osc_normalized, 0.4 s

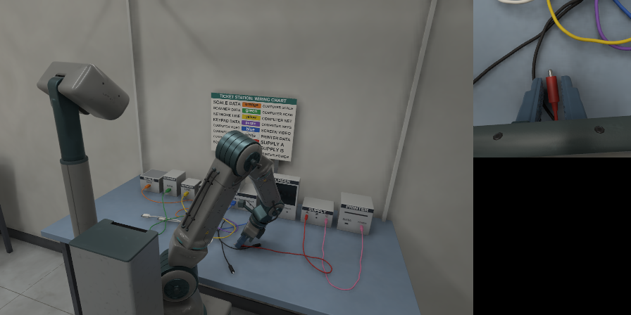R 396 -74 18, -2 51 -86, 100 2 -1, 20. Base. Camera -502 -355 701, 89 30 -33, 33 -94 3

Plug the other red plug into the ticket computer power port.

[0.000, 0.000, 0.000, 0.006, 0.004, -0.002, 0.99, 0.000, 0.000, 0.000]
